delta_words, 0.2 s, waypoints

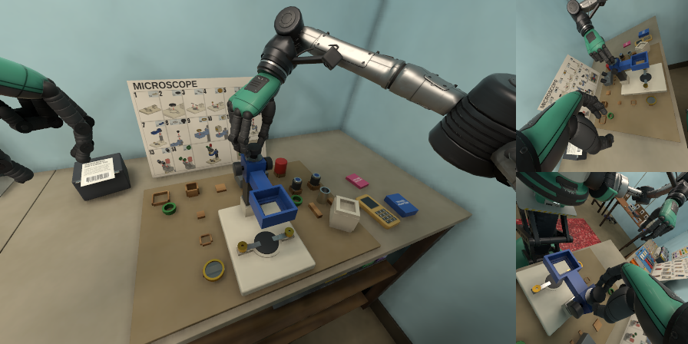R 1 209 364, 0 100 1, -70 0 -72, 28, tips 15 26 125, 24 72 125, 6 67 125, -10 40 66, -21 39 59. L -240 143 195, -1 100 0, -57 0 -82, 39, tips 15 -20 124, 24 -73 126, 6 -74 126, -10 -40 66, -22 -39 59. Base. Head -14 26. Camera 440, 3 61 79, 100 -5 0

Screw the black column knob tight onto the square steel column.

R right 1 near 1 cw 1 close 16t501508498i499496500m500497498r500500499l500500499 L down 1 cw 1t500501500i500500500m501499500r500500500l500500500 B500500500 E500500
